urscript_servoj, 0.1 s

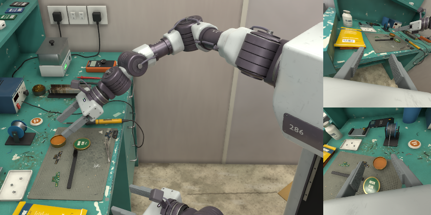R joints 118 116 -130 103 -18 -17 -99, 426 -673 65, 79 -29 -54, -34 -94 0, 72. L joints 31 -2 -57 89 -24 -19 -150, 466 -313 65, 28 -94 -21, -96 -29 0, 68. Torso joints 616. Camera 791 173 780, -55 -58 -60, -72 69 -1
servoj([2.0673, 2.0307, -2.2767, 1.8025, -0.3184, -0.2896, -1.7200]) # right
rq_move(78) # right
servoj([0.5395, -0.0326, -0.9978, 1.5568, -0.4168, -0.3364, -2.6152]) # left
rq_move(88) # left
set_torso([0.616])

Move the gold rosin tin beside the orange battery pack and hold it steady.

servoj([2.1012, 1.9893, -2.3689, 1.7473, -0.2551, -0.2735, -1.7192]) # right
servoj([0.5403, -0.0336, -0.9977, 1.5541, -0.4171, -0.3351, -2.6151]) # left
